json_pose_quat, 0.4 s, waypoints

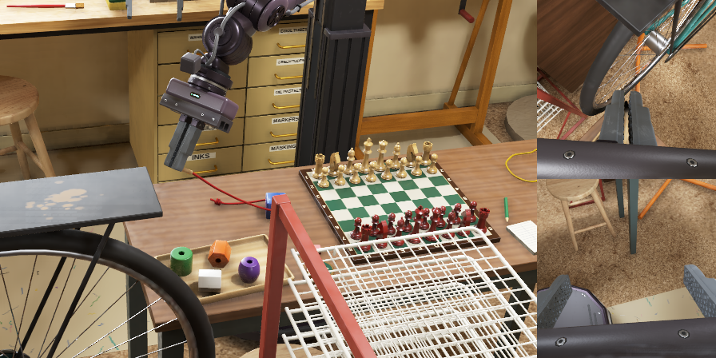R 356 -55 160, 16 72 -68, 98 -19 3, 110. L 498 804 294, 49 40 -78, 64 -77 0, 4. Camera 764 1963 1062, -29 -78 -56, -95 30 7
{"right": {"position": [0.356, -0.055, 0.160], "rotation": [0.246, -0.702, -0.587, -0.320], "gripper": 0.110}, "left": {"position": [0.498, 0.804, 0.294], "rotation": [0.111, -0.887, -0.320, -0.314], "gripper": 0.004}}

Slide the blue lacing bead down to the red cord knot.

{"left": {"position": [0.551, 0.790, 0.338], "rotation": [0.099, -0.899, -0.261, -0.337], "gripper": 0.000}}
